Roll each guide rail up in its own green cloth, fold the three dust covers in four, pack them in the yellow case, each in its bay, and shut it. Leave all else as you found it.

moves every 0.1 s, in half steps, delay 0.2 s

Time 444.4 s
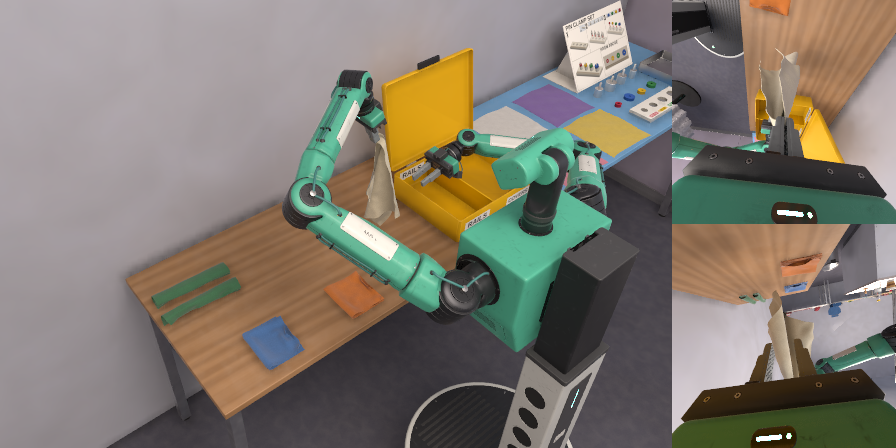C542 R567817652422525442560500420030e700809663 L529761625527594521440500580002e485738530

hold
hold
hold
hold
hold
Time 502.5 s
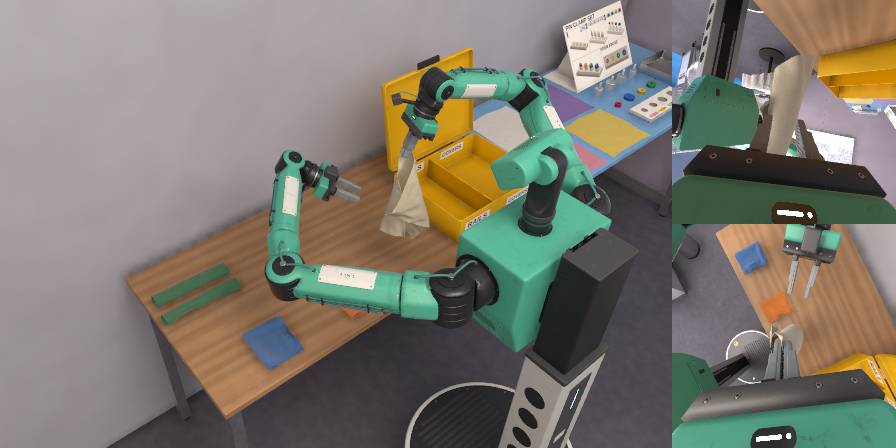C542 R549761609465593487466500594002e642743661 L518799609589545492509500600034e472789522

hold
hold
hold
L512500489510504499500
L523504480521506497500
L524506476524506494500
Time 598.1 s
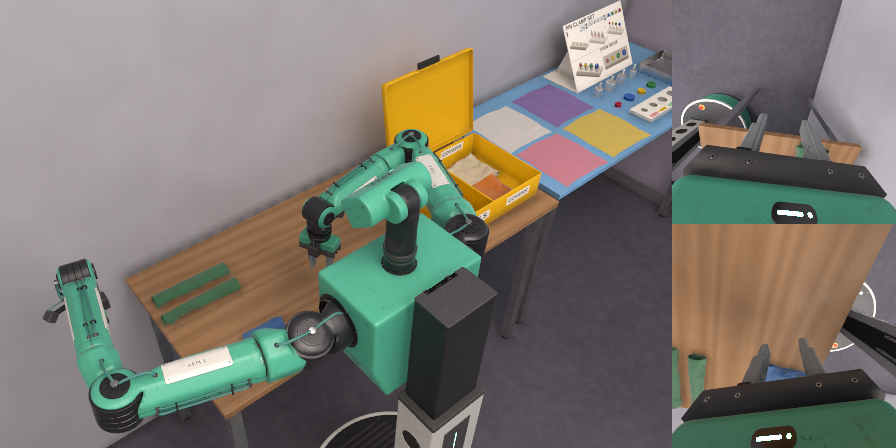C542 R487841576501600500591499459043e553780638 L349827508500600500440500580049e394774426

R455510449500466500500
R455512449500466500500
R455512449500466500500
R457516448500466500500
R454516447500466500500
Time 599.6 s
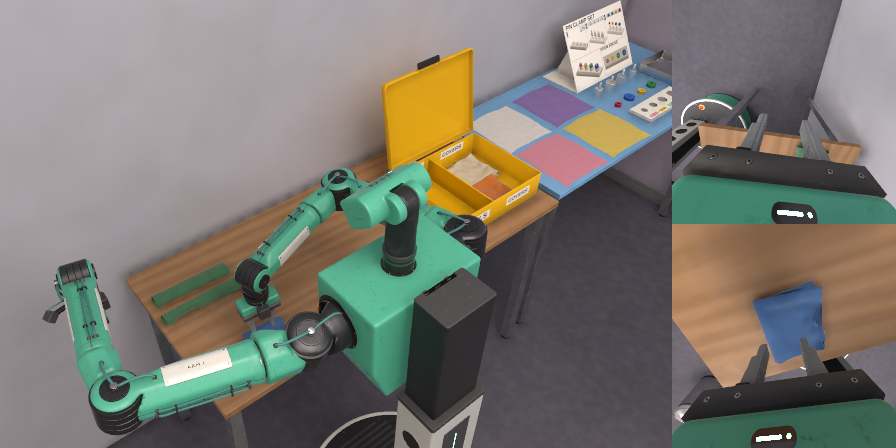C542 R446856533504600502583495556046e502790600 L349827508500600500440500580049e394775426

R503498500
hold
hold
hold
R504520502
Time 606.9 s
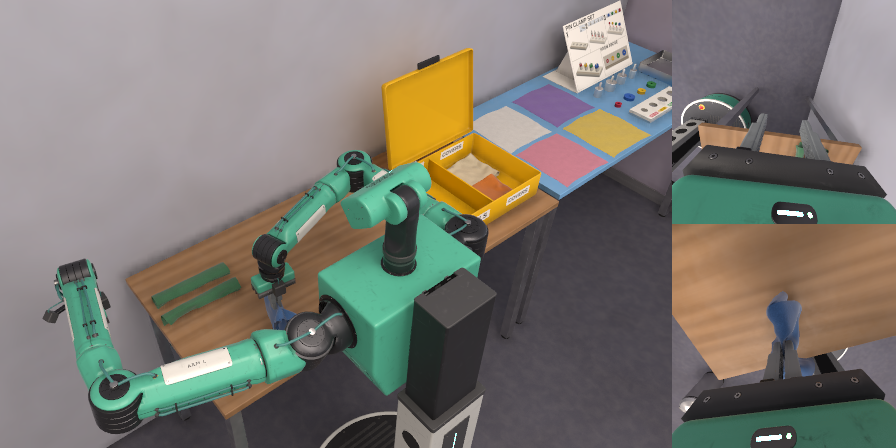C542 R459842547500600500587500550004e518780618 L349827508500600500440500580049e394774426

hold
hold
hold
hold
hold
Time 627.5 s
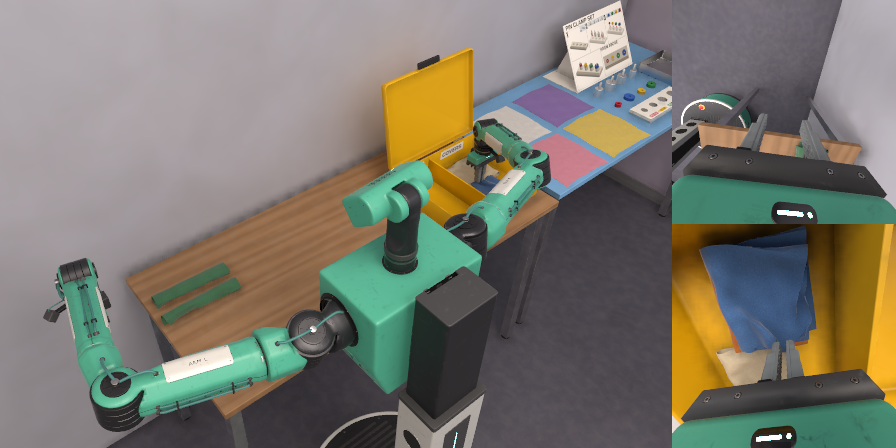C542 R633866710500600499420500440011e646787622 L350827508500600500440500580049e394774426

R499520498
R498516494
R494506490
R492500485
R492498485
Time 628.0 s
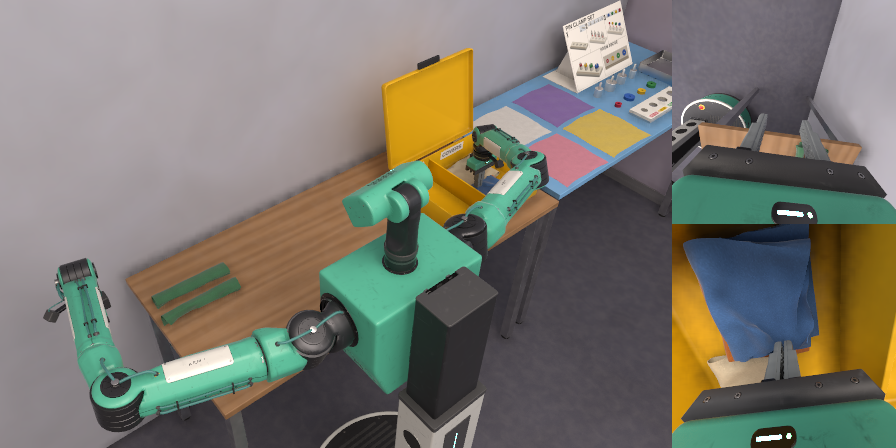C542 R632871709500600499420500440002e645788622 L350827508500600500440500580049e394774426

R491498487
R491498487
R490500485
R491500484
R494498487
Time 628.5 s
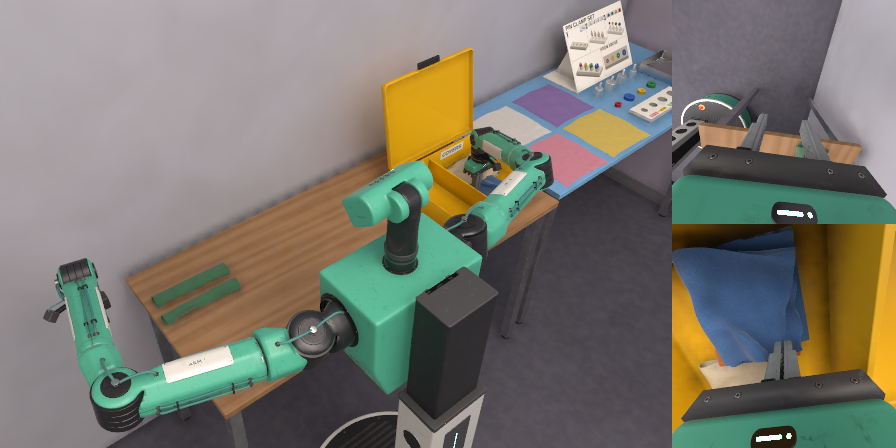C542 R629871706500600499420500440002e648787620 L350827508500600500440500580049e394774426

hold
hold
hold
R500486500503500500500
R502472499
R500462497
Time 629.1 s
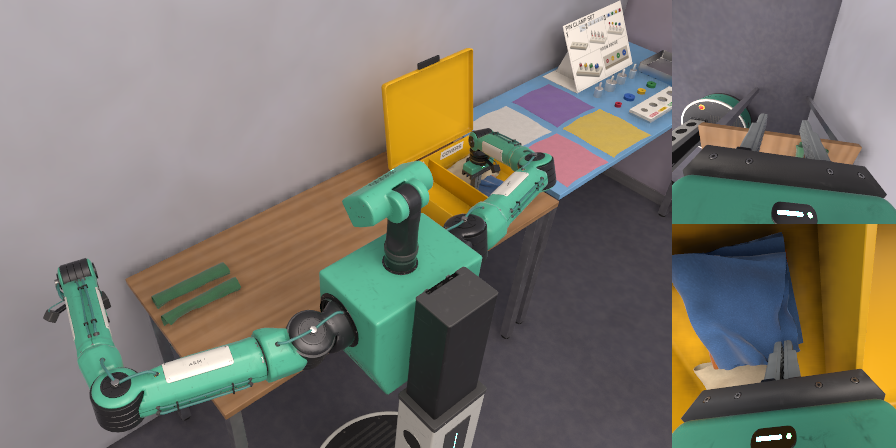C542 R628871705500600499420500440002e649787619 L350827508500600500440500580049e394774426

R500456497500500500511
R502452493502500499500
R504444486503500497518
R506436476503500497500
R511428467503500497511
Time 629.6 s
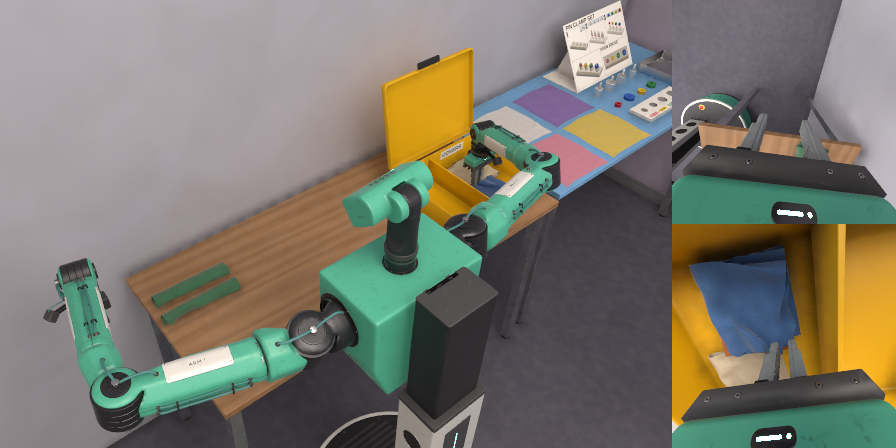C542 R629860704501600501420501440023e654784615 L350827508500600500440500580049e394774426

R511420458502500496500
R511420455502500496500
R507452472
R504486489
hold
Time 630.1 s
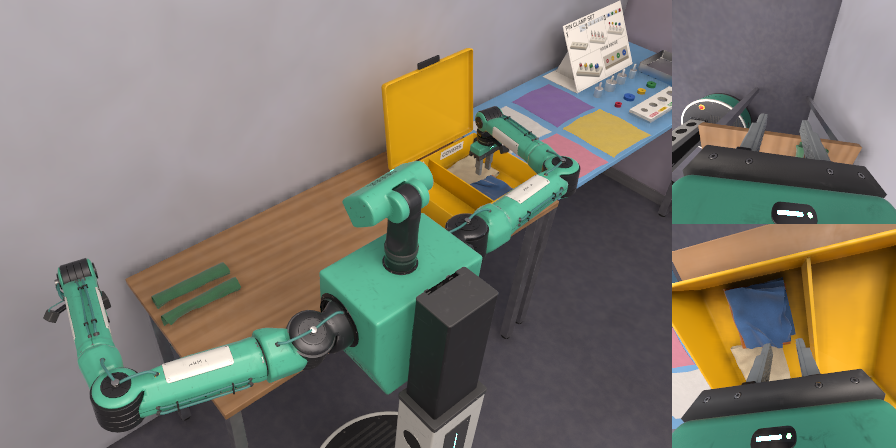C542 R632840694504600504420506440035e663782605 L350827508500600500440500580049e394774426

R500500500500500500500
R501502502500500500492
R503522516498500501500
R504544531498500501490
R503552537497500503500
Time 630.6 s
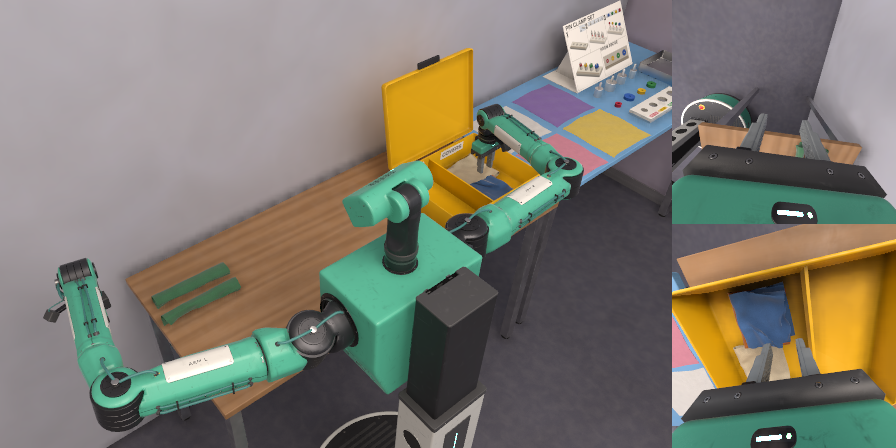C542 R632841695504600504420505440027e661782607 L350827508500600500440500580049e394774426

R504550534498500504492
R504546529500500503500
R504542520498500501496
R502538514498500501500e476504524
R501536510500500503500e480502520
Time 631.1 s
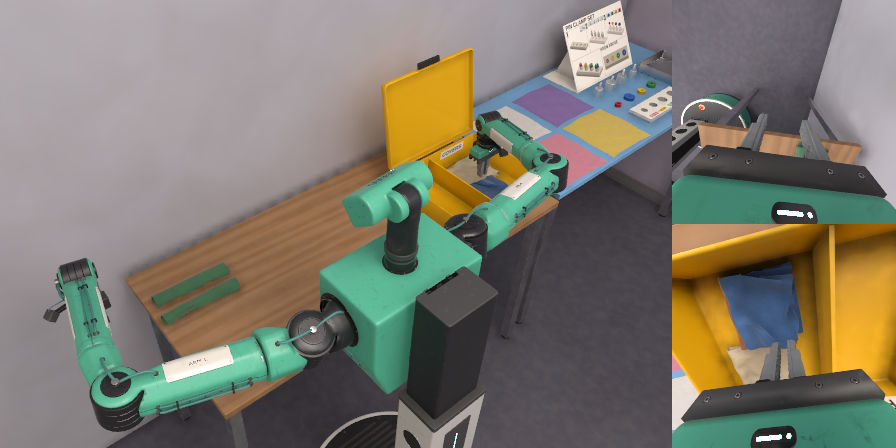C542 R632855704501600501420502440004e653784615 L350827508500600500440500580049e394774426

R501532507500500503500
R500532503
R501528502
R502526499
R502522499
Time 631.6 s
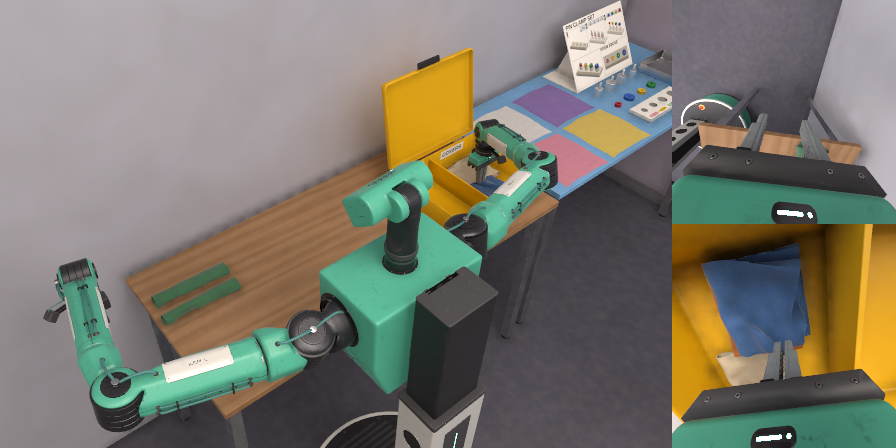C542 R633866707500600500420500440004e649786619 L350827508500600500440500580049e394774426

R500518497
R500510497
R502502499
hold
hold
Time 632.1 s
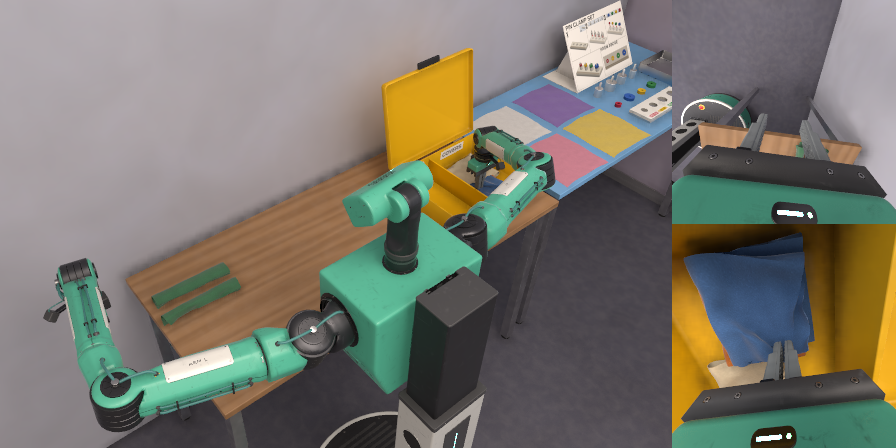C542 R633871707500600500420500440004e648787620 L350827508500600500440500580049e394774426

hold
R500498497
R500500497
R500502497
R500502497
R502502499
R502502499
R500502497500500500497
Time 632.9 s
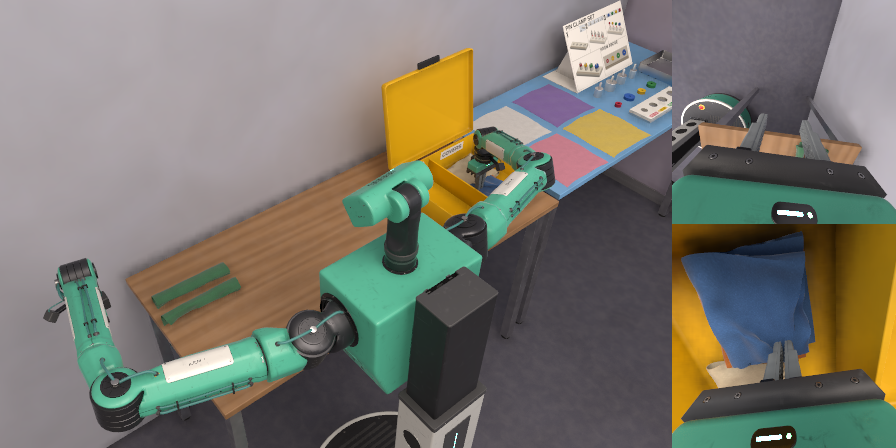C542 R633871707500600500420500440004e648787620 L350827508500600500440500580049e394774426

hold
R499502498500500500506
hold
R500502497
R500498497
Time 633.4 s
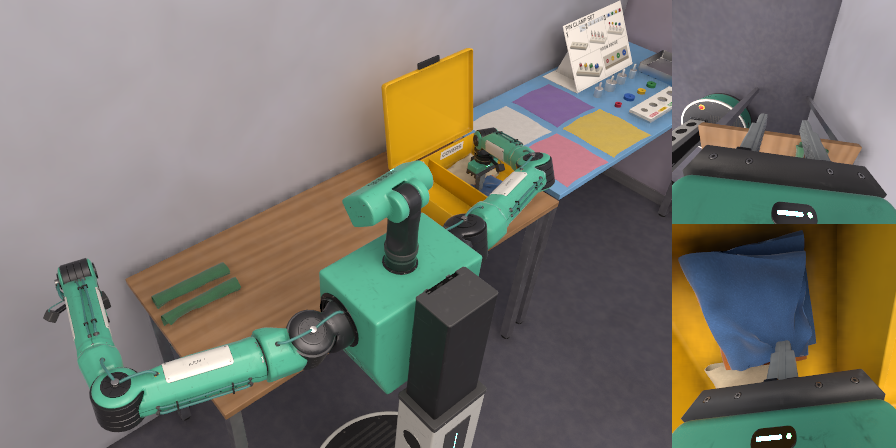C542 R633872707500600500420500440002e648788620 L350827508500600500440500580049e394774426

hold
hold
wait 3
R499498496
R496498493
R495498491
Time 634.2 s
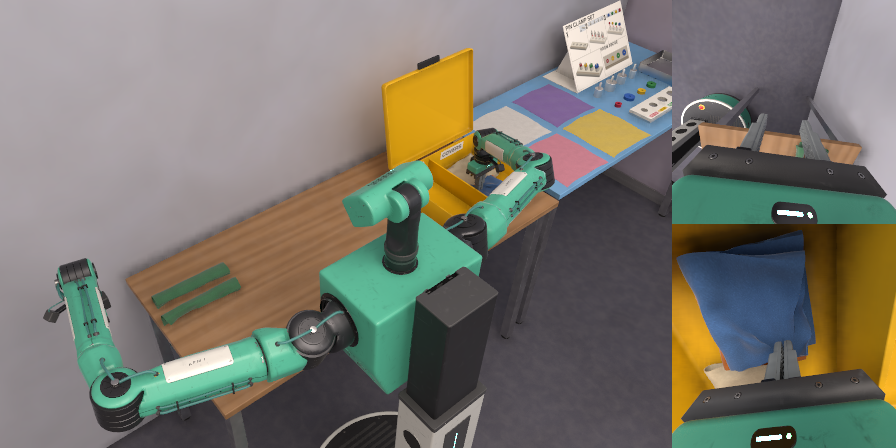C542 R633872707500600500420500440002e648787620 L350827508500600500440500580049e394774426

R495498488
R495498488
R495500488
R494500490
R495498491
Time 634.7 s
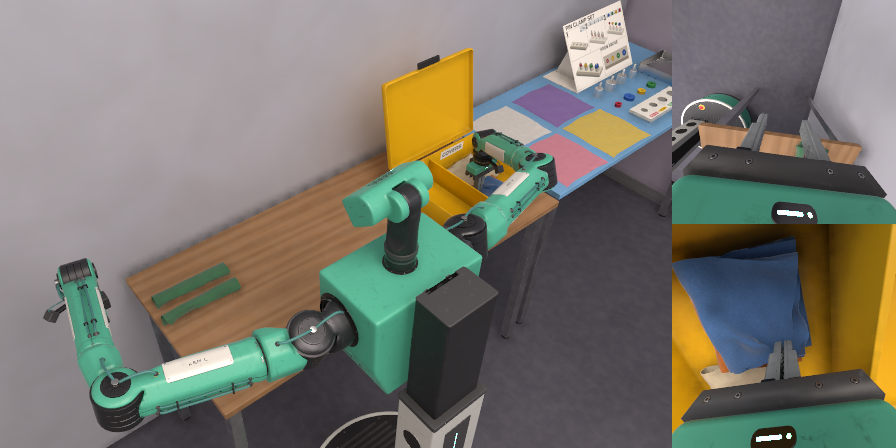C542 R631872704500600500420500440002e650787618 L350827508500600500440500580049e394774426

R496498490
R496498490
R496498490
R496498490
R496498493
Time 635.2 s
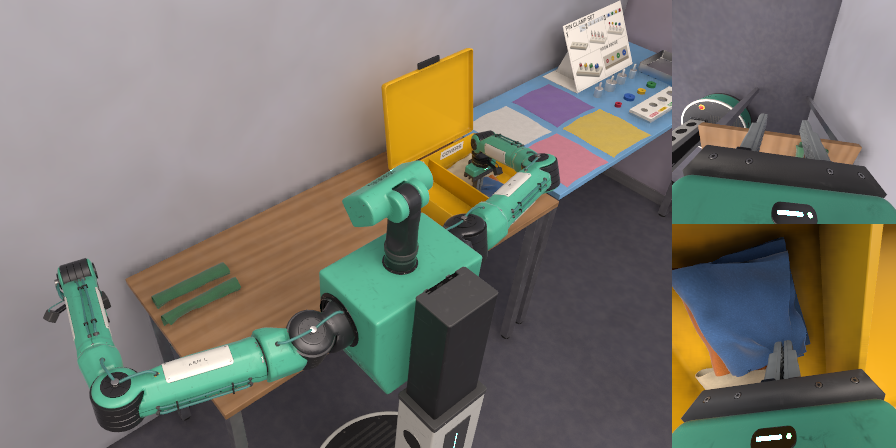C542 R630872702500600500420500440002e651786617 L350827508500600500440500580049e394774426

hold
hold
hold
R502494499 L517500525500500500503
R502488499 L531502553
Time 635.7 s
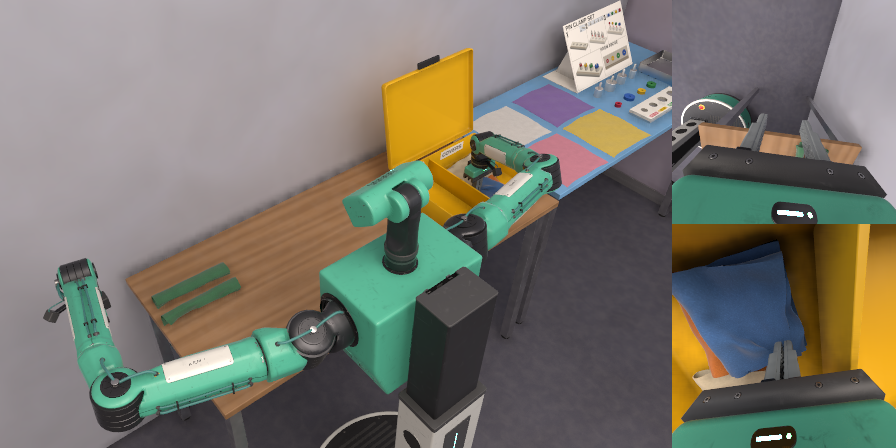C542 R629872701500600500420500440002e652786617 L350827508500600500440500580049e394774426

R500486500 L536504565
R499486498 L534508563
R500484497 L533508562
R502482496 L533508562502500499503e487482552
R503482497 L533510562
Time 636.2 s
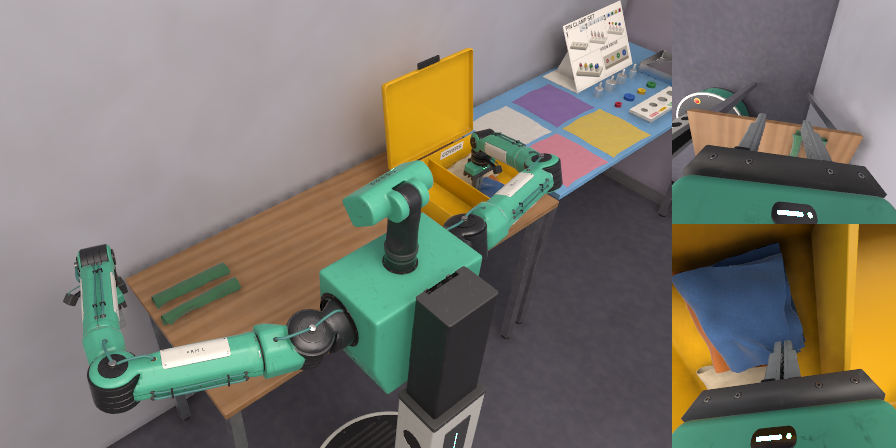C542 R629869701500600500420500440002e653786616 L358829525499600499440500580052e390771437

R502480499 L531510563
R500478497 L531512563
R500478497500500500505 L530512564
R499478498 L530512567
R497476497500500500504 L528512568500500500503
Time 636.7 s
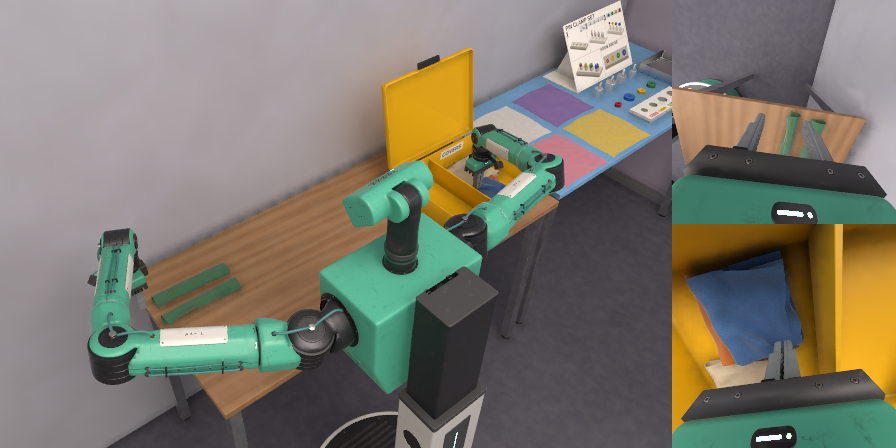C542 R629863701500600500420500440005e654785615 L368833545500600500440500580055e387768453

R498474494 L528516571e497494575
R498472494502500499503 L528520574e499496578
R496470493 L528522574e502502578
R495470491 L528522574e505508578
R495470491 L524522570503500500500e508506576
